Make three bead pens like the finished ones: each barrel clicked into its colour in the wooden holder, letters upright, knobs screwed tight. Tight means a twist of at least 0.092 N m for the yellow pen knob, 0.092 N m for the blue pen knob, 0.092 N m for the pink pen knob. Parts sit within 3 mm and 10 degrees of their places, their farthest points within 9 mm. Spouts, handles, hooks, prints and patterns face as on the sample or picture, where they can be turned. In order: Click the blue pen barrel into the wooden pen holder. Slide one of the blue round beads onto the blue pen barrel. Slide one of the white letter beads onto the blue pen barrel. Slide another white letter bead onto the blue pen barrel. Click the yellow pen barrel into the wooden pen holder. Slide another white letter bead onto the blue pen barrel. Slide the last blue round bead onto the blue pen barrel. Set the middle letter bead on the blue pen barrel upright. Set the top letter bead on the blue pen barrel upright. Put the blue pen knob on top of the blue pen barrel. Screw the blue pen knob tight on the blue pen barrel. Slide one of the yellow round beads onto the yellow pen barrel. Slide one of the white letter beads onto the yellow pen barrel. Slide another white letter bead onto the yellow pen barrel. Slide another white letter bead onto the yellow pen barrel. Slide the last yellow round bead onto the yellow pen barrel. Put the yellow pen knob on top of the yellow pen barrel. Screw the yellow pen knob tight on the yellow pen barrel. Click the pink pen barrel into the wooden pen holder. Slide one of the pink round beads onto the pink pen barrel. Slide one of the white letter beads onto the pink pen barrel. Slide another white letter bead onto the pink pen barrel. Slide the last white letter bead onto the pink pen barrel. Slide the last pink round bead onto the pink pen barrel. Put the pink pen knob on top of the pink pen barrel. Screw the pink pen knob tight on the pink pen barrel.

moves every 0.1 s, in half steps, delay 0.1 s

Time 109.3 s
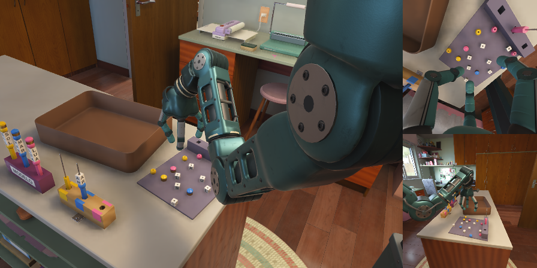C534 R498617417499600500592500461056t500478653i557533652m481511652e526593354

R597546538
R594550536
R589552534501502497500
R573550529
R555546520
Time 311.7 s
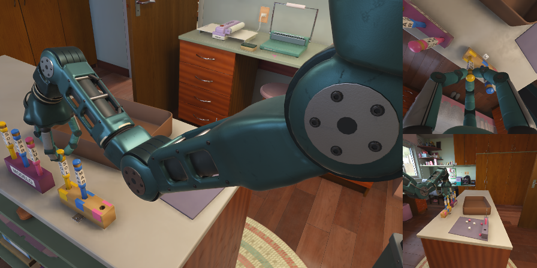C534 R423609389500600500590500457012t500486652i513507652m488507651e485581344

R500500500500500500500
hold
Rt500508496i489493494m509495495
Rt500503498i495497498m504498498
R502498499t500499500i501500500m499500500
R502498499500494500500t500499500
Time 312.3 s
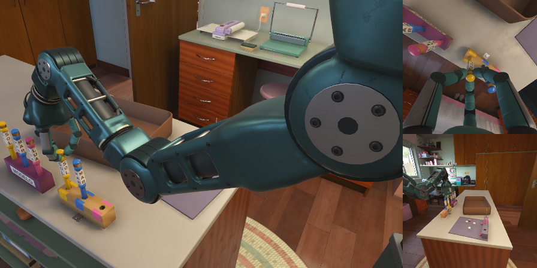C534 R423609389500600500590500456013t500486652i513508652m487507652e485581344

R500500500500482500500t500499500i501501500m499501500
R500500500499450498500t500498500i502501500m498501500
R502502499499412498500t500497500i503502500m497502500
R503502501500392500500m498501500
R501502502498386501500t500498500
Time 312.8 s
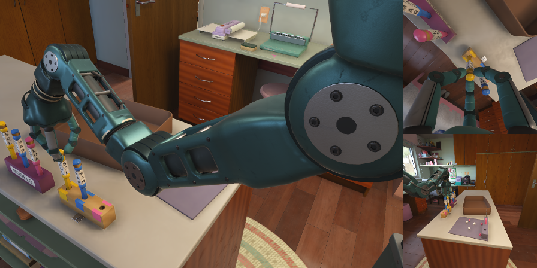C534 R423609389501600500600499501021t500482652i517510653m484509652e485577349

R498502501498384501500t500498500m499501500
R498502501500388500500
R500502500501424502500
R500500500499468503500
R500502500
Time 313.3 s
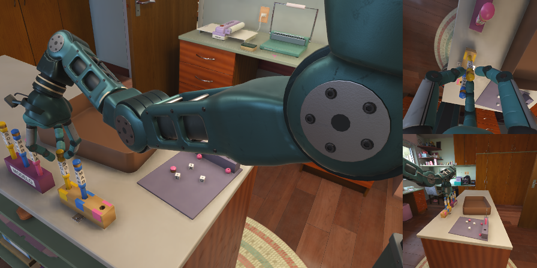C534 R423609389500600500566500575024t500480652i518510653m483510652e481564357

R500502500500500500500
R500502500500498500500t500502500i498499500
R500502500501478497500t500505500i495497500m503498501
R499502503502454499500t500505500
R498504501500454500500t500505500i495497499m504498500
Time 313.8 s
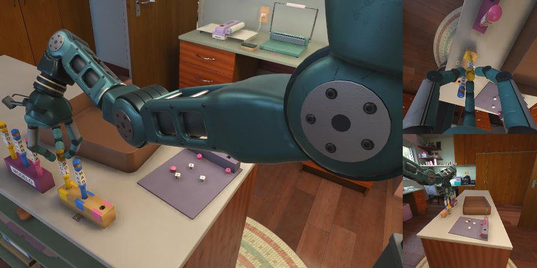C534 R423609389500600500555500583019t500483653i515509653m484509653e479559358

R500506500500468500500t500501500i494497500m505497500
R502504499500490500500i499499500m505497500
R500504500500512500500t500504498i496497497m504498498
R500506500500544500500t500509496i491495494m508495495
R498506501500576500500t500510495i488493493m510494493
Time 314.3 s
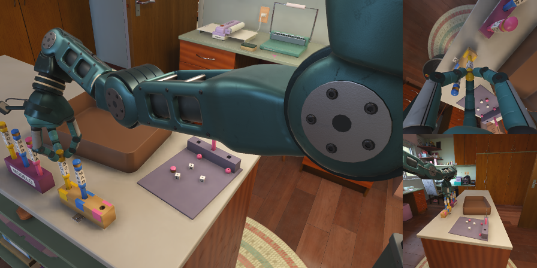C534 R423609389500600500542500591014t500484653i513508653m487508654e478555359

R500504500500596500500t500508497i490494495m508495495
R500502500498606501500t500508497i489493494m509494495
R500502500498608501500t500509496i488492493m510494494
R499502498500608500500t500510495i487492492m511493493
R499502498502608499500
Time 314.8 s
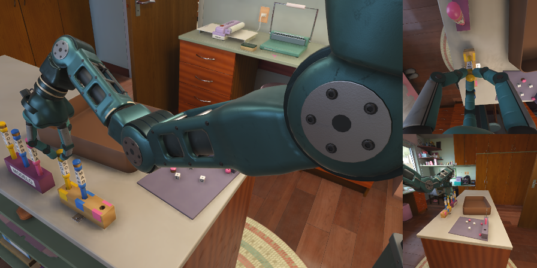C534 R423609389500600500598500521012t500486652i513507652m488507652e485576350

R499502498501608502500i487492493m511494494
R499502498501580502500
R499502498500538500500
R500502500
hold
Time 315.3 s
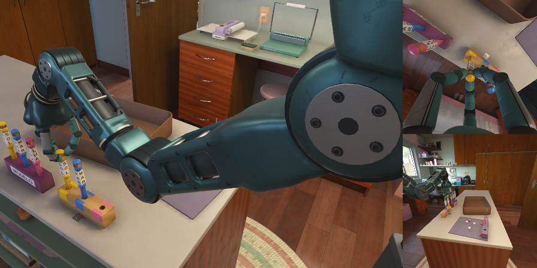C534 R423609389500600500590500457012t500486652i513507652m488507652e485581344

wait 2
R500500500t500506497i491494495m508496496
R500498500t500502499i497498499m502499499
R500498500500492500500t500499500i501500500m499500500
R500500500500478500500t500499500i501501500m499501500
R502500499500442500500t500498500i501501500m499501500
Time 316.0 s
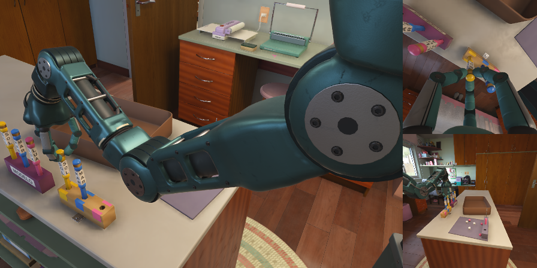C534 R423609389500600500592500461015t500485652i514508653m486508652e485580345

R502500499500408500500t500498499i502501499m498501499
R500502500500390500500t500496499i503502499m497502499
R501502502500384500500m498501500
R499502503500384500500t500498500i502501500
R498502501498392501500m499501501
